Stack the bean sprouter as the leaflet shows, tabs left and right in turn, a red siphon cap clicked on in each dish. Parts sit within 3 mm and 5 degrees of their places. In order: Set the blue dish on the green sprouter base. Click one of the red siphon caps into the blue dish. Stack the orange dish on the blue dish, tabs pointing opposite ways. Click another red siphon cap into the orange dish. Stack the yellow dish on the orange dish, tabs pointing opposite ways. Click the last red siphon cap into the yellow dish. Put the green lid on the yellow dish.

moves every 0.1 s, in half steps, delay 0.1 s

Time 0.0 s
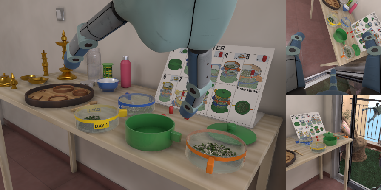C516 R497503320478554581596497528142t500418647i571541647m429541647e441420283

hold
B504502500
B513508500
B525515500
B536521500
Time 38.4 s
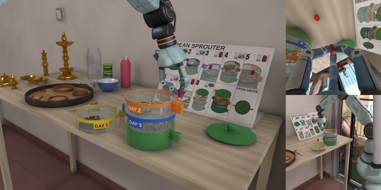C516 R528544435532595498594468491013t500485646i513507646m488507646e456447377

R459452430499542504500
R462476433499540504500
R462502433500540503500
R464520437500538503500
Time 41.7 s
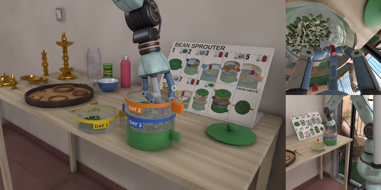C516 R511549406523596484576472441011t500487644i511508645m489507645e449436368

R504520498
hold
R504520498
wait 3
R501510498
R500500500t500518489i476485482m525485481
R500500500t500507497i491494495m510494495
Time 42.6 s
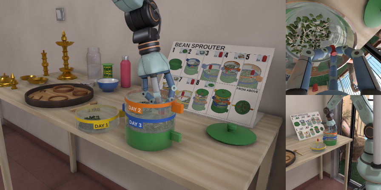C516 R511549406523596484576472441011t500487644i511508645m489507645e449436367

Rt500499500i500501500m499501500
R496500502t500497500i502502500m498502500
R497498503m498501500
R497498503
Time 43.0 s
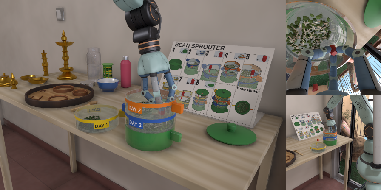C516 R511549406523596483576472441016t500485645i514509646m487509646e449436367

hold
hold
Rm500500499
Rt500497500i503501499m496502499
Rt500495501i505502500m494503500
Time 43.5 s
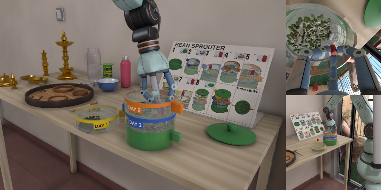C516 R510549407523596483576472441018t500484645i514510646m485509646e449436367

Rt500495502i505502501
Rt500495502m497501501
Rt500494502i502500501
Rt500493502m499501501
Ri502500501m499501501
Rt500492503
Rt500491503
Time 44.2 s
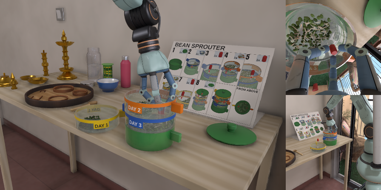C516 R510548407523596483576472441028t500480645i520511647m480511646e449436367

R500498500m499502501
R500484500t500490504
R497466500500498500500t500488503i504503501m496504501
R489448504506494502500t500493501i503502500m496503500
R475442508515492504500t500501499i502502500m498501500
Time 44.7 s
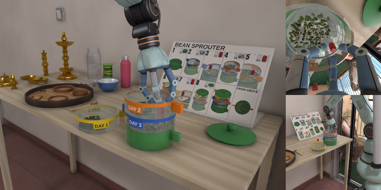C516 R510545407523596483576472442036t500471649i521512647m479513647e447435366

R454450514529494506500t500505498m500499499
R435464522543496507500
R426474524555502506500
R423482524558508501500
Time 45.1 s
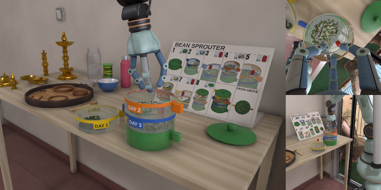C516 R501534410519598504580487441038t500472647i523514647m477513647e438426356

R430492522552514496500
R439500520544518494500
R449508518532516493500
R460510514521514494500
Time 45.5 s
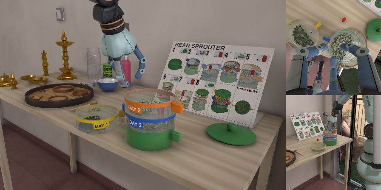C516 R486532416523589539574510433037t500473647i523514647m477513646e426420344

R467512512512510495500
R471510513509508495500
R474508515509508495500
R477508509505508494500
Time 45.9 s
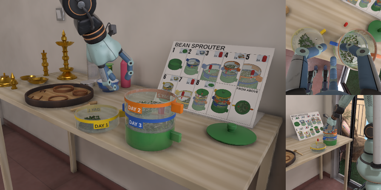C516 R479534419531583547569514429037t500473647i523514647m477513646e423419342

R476510507501508493500
R474510507499508492500e498500509
R470512517498510490500e492510504
R460526511495510491500
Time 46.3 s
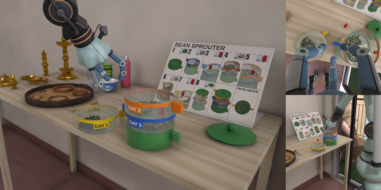C516 R474535421539579547565513425037t500473647i523514647m477513646e423418345

R446514518491514485500
R435530532482518480500
R417542541469522477500
R403546542461526478500
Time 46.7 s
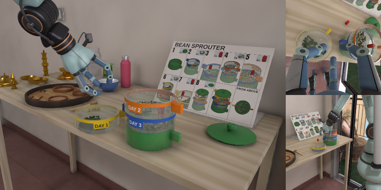C516 R463541425552578536557500418037t500473647i523514647m477513646e421422352

R405550533464518484500
R420550528473508488500
R444542521484502492500
R462534515489498494500
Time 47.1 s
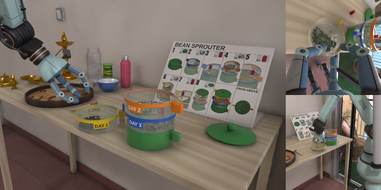C516 R444551432565575509545472415037t500473647i523514647m477513646e413433376

R477522509
R485512506498498499500
hold
hold
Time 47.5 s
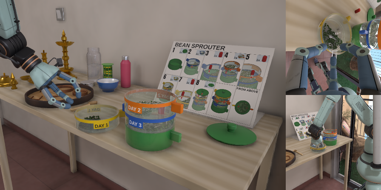C516 R438556434568573506545466417037t500473647i523514647m477513646e409439383

hold
R502516501
R502530501
R503542503503500500500
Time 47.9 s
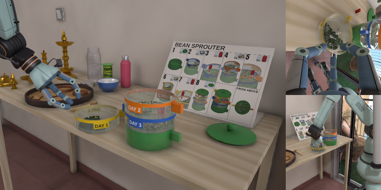C516 R438557434568573507545466417037t500473647i523514647m477513646e409439384

R502546501
R500544500
R500534500t500505500i495497499m504498500
R500522500
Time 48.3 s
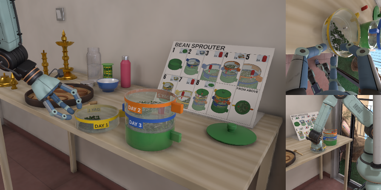C516 R438568435568573507545467417037t500473647i523514647m477513646e408446391

R500514500t500505500i495497500m504498500
Rt500501500i499499500m501500500
Rt500504498i495497498m505497498
R500500500t500505500i496497500m504498500
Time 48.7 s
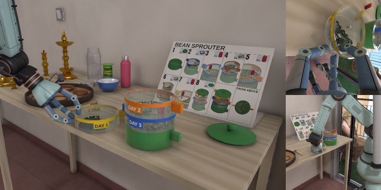C516 R438570435568573507545467417027t500478647i519511647m481511646e407447392

Ri496498500
Rt500503501i502501501m502498501
Rt500504500m503498500
Rt500505500m504498500
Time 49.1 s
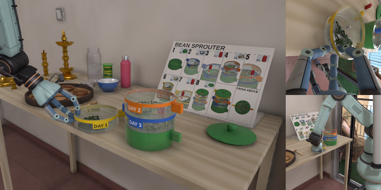C516 R438570435568573507545467417019t500483647i516509647m485509646e407447392

Rt500505500m504498500
Rt500505500m504498500
Rt500505500m505497500
Rt500505500m505497500
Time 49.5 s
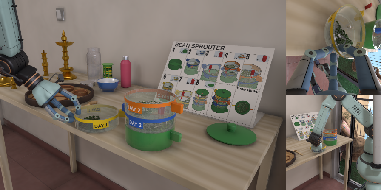C516 R438570435568573507545467417013t500490647i518510647m489506647e407447392

Rt500505500m505497500
Rt500500499m505497500
Rt500502498i495497498m504498497
Rt500505497i491495496m507496495
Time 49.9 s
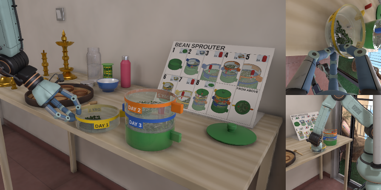C516 R438570435568573507545467417009t500493647i519511647m492504648e407447392

hold
hold
Rt500503498i494497497m505498497
hold
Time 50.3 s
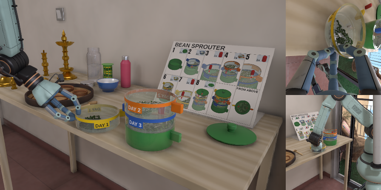C516 R438570435567573507545467417007t500493646i518510647m493504647e407447392

Ri494497498
Rt500503499
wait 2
R500482500
R500462500
